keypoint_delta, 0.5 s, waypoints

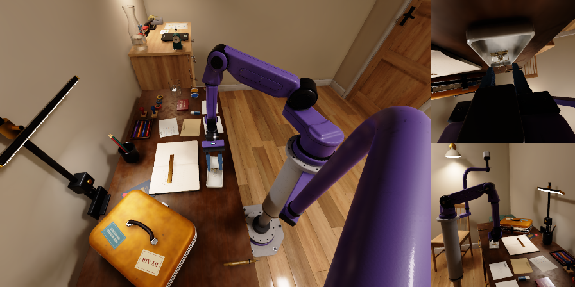R -3 630 407, 8 63 -77, 99 0 11, 40. Camera 674, 0 75 66, 100 0 0

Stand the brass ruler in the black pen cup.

R443455509498515513498515513
